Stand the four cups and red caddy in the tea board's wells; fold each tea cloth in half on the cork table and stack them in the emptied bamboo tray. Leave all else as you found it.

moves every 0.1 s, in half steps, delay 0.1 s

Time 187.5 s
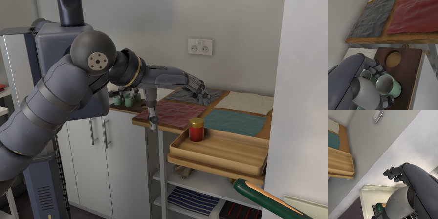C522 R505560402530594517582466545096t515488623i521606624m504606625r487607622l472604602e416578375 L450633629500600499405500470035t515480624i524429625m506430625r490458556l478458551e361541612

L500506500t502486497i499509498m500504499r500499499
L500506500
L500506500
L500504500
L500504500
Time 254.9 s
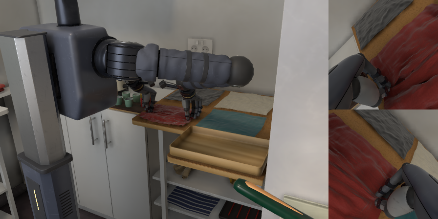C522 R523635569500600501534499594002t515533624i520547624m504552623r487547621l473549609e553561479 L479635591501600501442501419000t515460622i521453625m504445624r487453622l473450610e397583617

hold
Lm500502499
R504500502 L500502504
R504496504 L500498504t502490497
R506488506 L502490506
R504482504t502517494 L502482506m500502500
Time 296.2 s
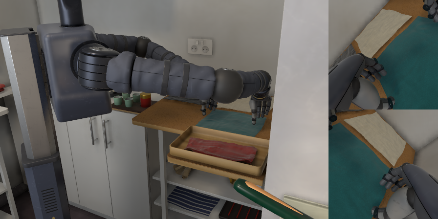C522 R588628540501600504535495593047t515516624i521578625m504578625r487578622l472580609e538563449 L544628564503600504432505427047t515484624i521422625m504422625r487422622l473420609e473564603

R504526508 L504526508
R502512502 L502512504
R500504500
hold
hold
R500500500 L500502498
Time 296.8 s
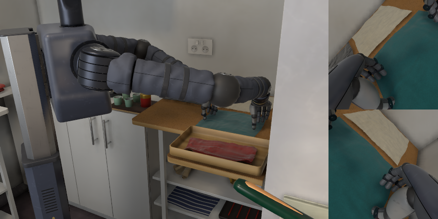C522 R588632540502600505536495593047t515516624i521578625m504578625r487578622l472580609e537566451 L545632565504600504432505427047t515484624i521422625m504422625r487422622l473420609e472566603

R500508500 L500508500
R500516502 L500514500
R500518502 L500514500
R500516502 L500512500
R500512500 L500510500
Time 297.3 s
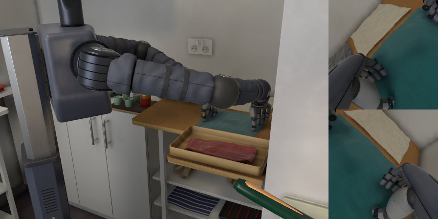C522 R588634541502600505536495593048t515515624i521578625m504578625r487578622l472580609e537567453 L545634565504600504432505427047t515484624i521422625m504422625r487422622l473420609e472568602

R498512498500500500500
hold
hold
R502510498 Lt501502500
Rt502501500 Lt501502501
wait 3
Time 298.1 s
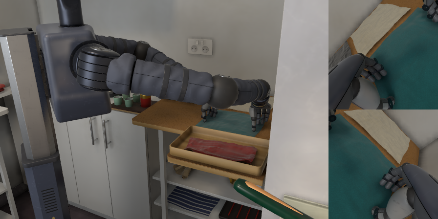C522 R588634541502600505536495593047t515516624i521578625m504578625r487578622l472580609e537568453 L545634564504600503432505427046t515483625i521422625m504422625r487422622l473420609e472568602

Rt500508500i500492500m500492500r500492500l500493500 Lt501492500i500508500m500508500r500508500l500507500
Rt500512500i500488500m500488500r500488500l500489500 Lt500488500i500512500m500512500r500512500l500511500
Ri500488500m500488500r500488500l500489500 Li500511500m500512500r500512500l500511500
Rt501505500i500499500m500500499r500495500l500494500 L502506504t501496499i500501500m500501500r500505500l500505500
Rt501516497i500495498m500498499r500496500l500495500 Lt502484496i500505499m500503499r500505500l500505500
Rt500505499i500498500m500499500r500495500l500494500 Lt503473492i499511497m500505498r500504500l500505500
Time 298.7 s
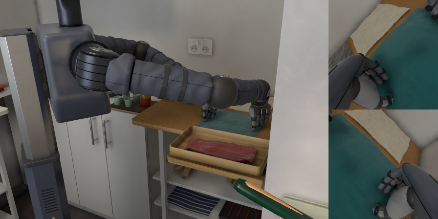C522 R588634540502600505536495593033t515519625i521567625m504568625r487565622l472568610e537567453 L544634564503600503432505427031t514478625i521432625m504433625r487434622l473432609e472568602

R500510502t501517496i500491498m500494499 Lt503467488i499516495m500509497
R500508502t502526493i499488497m500493498 Lt499506502i500498501m500501501r500501500l500501500
Rt503532489i499486495m500492497r500498500l500498500 Lt499511505i500495502m500498501r500502500l500502500
Rt499495502i500505502m500500501r500502500l500503500 L502502500t500500501i500502500m500501500r500503500l500503500
Rt499492504i500505502m500503502r500499500l500499500 L500502500t500503502i500498501m500499501r500502500l500502500
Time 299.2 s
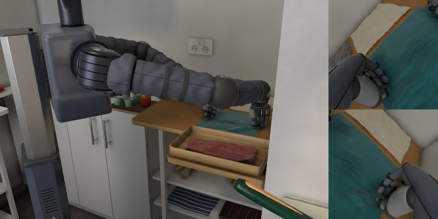C522 R588635541502600505536495593001t516541619i520555622m504560623r487560622l472562610e537568453 L545635565504600504432505427009t515463622i521439624m504439624r487438622l472436609e472568602

R500504498t500503500i500498500m500500501r500497500l500497500 L500504500t501492498i500504499m500503500r500502500l500502500
Rt502519493i500489496m500495498r500496500l500495500 L500506500t502486495i500508498m500505499r500502500l500502500
R500508498t502517494r500497500 Lt501490496i500506498m500504499r500502500
Rt501508498i500495499m500496500r500497500l500498500 Lt499514504i500494502m500498501r500496500l500495500
R500506500t500503500i500497500m500499501l500498500 L498508498i500494502m500496502
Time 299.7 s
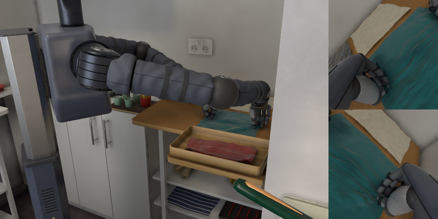C522 R588635541502600505536495593000t516542621i521556623m504558623r487557622l472559610e537568452 L545635565504600504432506427000t516454620i521443623m504440624r487442622l472440609e472569602

R502502500t500502500r500498500l500498500 L502500500500500500500t499513504m500496502
R502502500t500503499i500495499m500498500r500498500l501497500 Lt499510503i501495502m500496502
Rr500498500 Lt499510502m500497501
Rt500504499 L498504500i500499500
Rr500499500 Lt500509502i500501499m500499500
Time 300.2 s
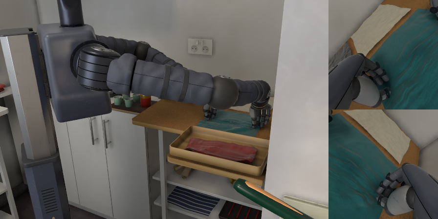C522 R588635541502600505536495593000t516541622i521555624m504557624r487553622l473555610e537568452 L545635565504600504432506427015t515466623i521436626m504436626r487437622l472435610e472568602

Rt500505499i499495499m500498500r500499500l500499500 Lt500501502i500507500m500506500r500505500l500506500
Rt500507497i499494498 Lt500499501i500505500
Rt500508497i499493498m500497499r500499500 Lt500498501i500506500m500506500r500506500l500506500
Rt500509497i500492498m500497499r500498500l500499500 Lt499496500i500507499m500507499r500506500l501506500
Lm500506499r500506500l501506500
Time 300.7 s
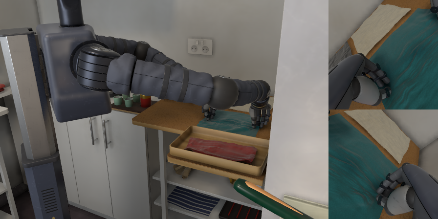C522 R588635541502600505536494593000t516541622i521555625m504555624r487552622l473554610e537568453 L545634565504600504432506427004t515463625i521444626m504443626r487444622l472442610e472568602

Rm500497499l500499500 Lt500495500i500506500m500506500r500506500l500506500
Rt500510497i499492497r500499500l500498500 L502504502t500495500i500504500m500505500r500506500l500506500
Lt500494500i500505499m500505500r500505500l500505499
Ri499491497m500496499r500499500 L502502502t500492499m500505499
Rt501510496 Li499502500m500501500
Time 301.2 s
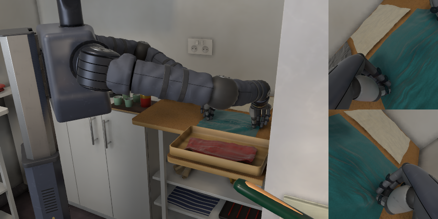C522 R588635541502600505536494593000t516542623i521555626m504555625r487550622l473552610e537568453 L545634565504600504432506427000t515460626i522450626m504452626r487452622l472451609e472568602

Rr500499500 Lt501490496i499505498m500502499
Rt501511496i499490496r500499500l500499500 Lt501484494i499509497m500503498
Lt502481492i499511496m501505497
L500500502
Rm501496498
Lm500504498
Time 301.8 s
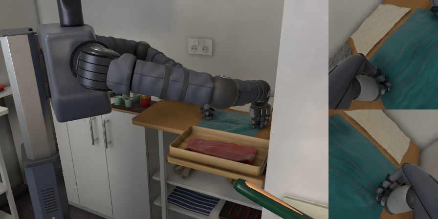C522 R588635541502600505536494593000t516541623i521555626m504555625r487549622l473551610e537568453 L545634565504600504432506427000t514458625i522451625m505452625r487453622l472451609e472568602

R500504498
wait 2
Lt501499500i499498500m500497500r500496500l500497501
Lt501500500l500496500
Lt500500499i500498500
Lt501490496i500505498m500504499r500503500l500502500
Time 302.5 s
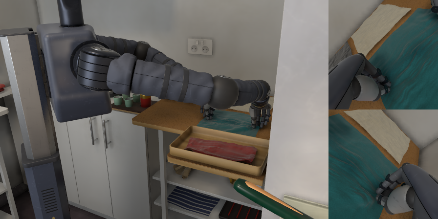C522 R588635541502600505536495593000t516541623i521555626m504555625r487549622l473551610e537568452 L545634565504600504432506427000t514460625i521451625m504450625r487449622l473448609e472568602

Lt502484494i499508497m500506498
Lt503480493i498509496m500506498
hold
Lt504482494
Lt503497499i501497501m500498500r500496500l500497500
Lt502499499i502496501l500496500
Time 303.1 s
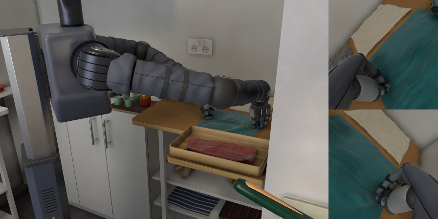C522 R588635541502600505536495593000t516541623i521555626m504555625r487549622l473551610e537568452 L545634565504600504432506427000t512458625i520453624m503451625r487453622l472451609e472568602

Lt502499499i502496501l500497500
Lt502497499
Lt502496499i500498500m501501500
Lt501495499
Lt501496499
hold
Lt501497499i501497500
Lt502491498i500503499m500505499r500504500l500504500
Lt503485495i499506497m500506498
Lt503482493i499508496m500506497
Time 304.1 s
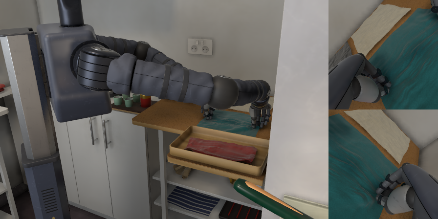C522 R588635541502600505536495593000t516541623i521555626m504555625r487549622l473551610e537568452 L545634565504600504432506427000t513459624i522452625m504451626r487451622l472449609e472568602

hold
Lt504483494
Lt504483494i498506497
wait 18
R500500498m500496498 L502496500
R500494498t500506498i499494498m500499499r500503500l499503500 L502490500t504490496i499501499m501501498r500496500l500496500
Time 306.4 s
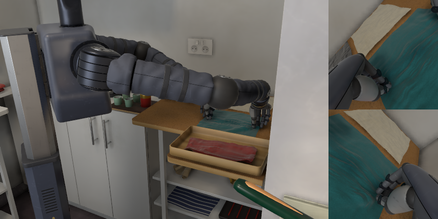C522 R588635541502600505536495593000t516541623i521555626m504555625r487549622l473551610e537568452 L545634565504600504432506427000t512457624i522455624m503451626r487453622l472451609e472568602

R500492498t499498500i499501499m500503500r500509500l500507500 L500488500t503502499i499492501m501494499r500491500l499491501
R500490500t499492501i500506499m500507500r500512500l499512500 L500490500t503510500i500487501m500489500r500490499l500487500
Rt499490502i500508500r500510500l500510500 L500492500i500486501m500490500r500491499l500491500
Lt502508501i500490501r500492500l500493500
R500498500t500497501i500502501 Li500496500r500495501l500496500
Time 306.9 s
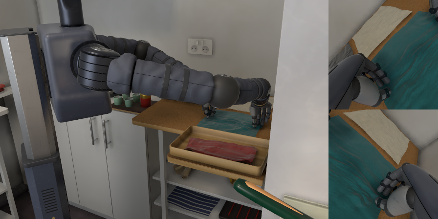C522 R588633541502600505536495593014t515532625i521561625m504561625r487562622l472563610e537567452 L545632565504600504432506427013t515467624i521439626m504439625r487440621l472438609e472567603

hold
hold
hold
Rt500493499i500507499m500508500r500507500l500508500 Lt500508500i500492500m500492500r500492500l501492500
Rt500484499i500516499m500516500r501512500l501514500 Lt500516500i500483500m500484500r500488500l501486500
R500500502t500478500i500522500m500520500r501518500l500518500 Lt500521500i500478500m500480500r500482500l500480500
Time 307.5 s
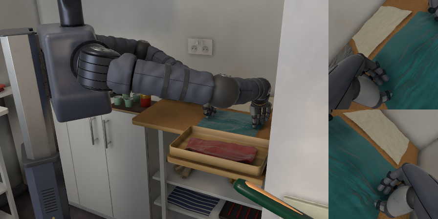C522 R588633541502600505536495593028t515525624i521568625m504569625r487569622l472571610e537567452 L545632565504600504432506427029t515475625i521431625m504431625r487431622l473428610e472567603

Rt500484500m500515500r500515500l501513500 L500500500498500502500t500516500m500485500r500486500
R500500502498500500500r500511500 Lr500489500l500492499
Rl500505499 Lm500497500
R500498502m500501500
R500498502498500502500 L498500498498500502500
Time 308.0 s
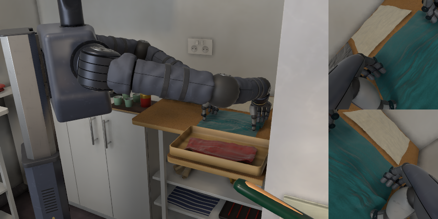C522 R588633541502600504536496593060t515509624i521584626m504584625r488585622l472586609e537567453 L545632565503600503432505427061t515491625i521415625m504416625r487415622l472413609e472567603

hold
L500500500
L502500500500500502500
R500498502498500500500
hold
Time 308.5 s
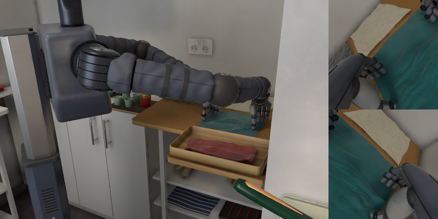C522 R588633541501600502536497593060t515509624i521584625m504584625r488585622l472587609e537566454 L545632565501600502432503427061t515491625i521415625m504416625r487415622l472413609e472567602

L500500500498500500500
hold
hold
R500504500 L498502500
R500510500 L498508500
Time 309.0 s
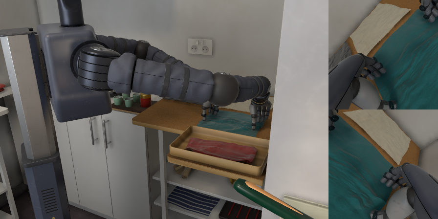C522 R588633542501600502536498593060t515509624i521584625m504584625r488585622l472587609e537566454 L545632565501600501432502427061t515491625i521415625m504416625r487415622l472413609e472567603

R500514500 L500512500
R500514500 L500510500
R498514500 L500506500
R498512500
hold
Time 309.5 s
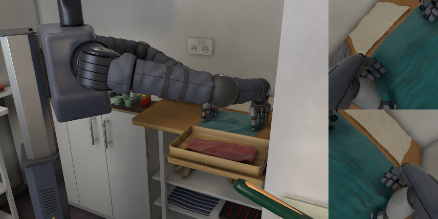C522 R588635542501600502536498593061t514509624i521584625m504584625r488585622l472587609e537568455 L545634565502600501432502427061t515491625i521415625m504416625r487415622l472413609e472568602

R500510498 L502504500
hold
Rt502501501 L502504500
hold
Rt502501501
R500510498t502501500
hold
Rt502501500
Rt501507500i500492500m500492500r500492500l500491500 Lt500492500i500509500m500508500r500508500l500510500
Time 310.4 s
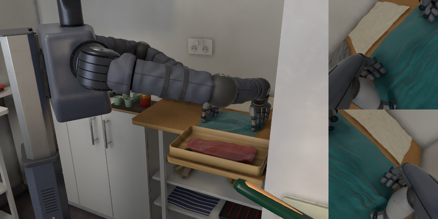C522 R588635542501600502536498593061t514509624i521584625m504584625r488585622l472587609e537568455 L545635565501600501432502427061t515491625i521415625m504416625r487415622l472413609e472569602

Rt501512500i500488500m500488500r500488500l500487500 Lt500488500i500512500m500512500r500512500l500513500
R500508498i500488500m500488500r500488500l500488500 Li500512500m500512500r500512500l500512500
Rt501503500i500499500m500501500r500494500l500496500 Lt501489500i500505500m500505500r500506499
Rt501514498i500496499m500499499r500496500l500497500 Lt501500499i499500500m501500500r500506499l500504500
Rt501504500m500498500r500495500l500495500 Lt501491498i499504499m500502499r500506500l500504500
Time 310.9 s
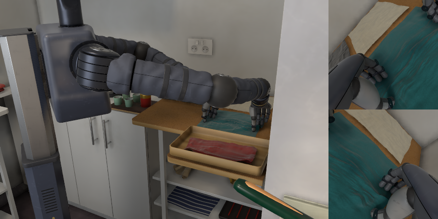C522 R588635541501600502536498593048t515512624i521574625m504575625r488572622l472574609e537568455 L545634564501600501432502427041t514484625i521428625m504428625r487429621l472428609e472569602

Rt501517498i500490498m500493499r500495500 Lt501496499i500502500m500502500r500501500l500499500
Rt500502500i500499501m500498501r500500499l500501500 Lt500494500l500498500
Rt501511499i500499500m500499500r500499500l500499500 Lm500499500r500501500l500501500
Rt502522496i500493499m500496499r500497500l500497500 Lt501485498i500507499m500503499r500504500l500504500
Rt500503500i500501500m499500500r500501500l500501500 L502506502t502473493i499513497m500507498
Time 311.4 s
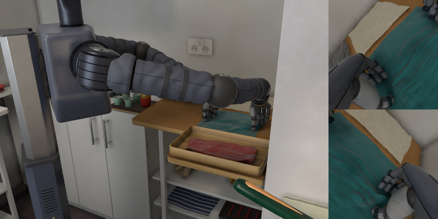C522 R588635541501600502536498593033t515520624i521566624m504569625r488567622l472569609e537568455 L545635564501600501432502427032t515477624i521431625m504430625r487432622l472430609e472569602

Rt501512498i500495499m500497499r500496500l501496500 Lt503469490i499515496m500509498r500503500l500503500
R502502502500500500500t500499501i500506501m500502501r500504500l501504500 Lt499510502i500494501m500498501r500496500l500496500
R500502500 L500500500i501488503m500494502
R500502500t499498501l500504500 Lt498520506m500492503
Rt500499501 Lt500509502i501493502m500494502
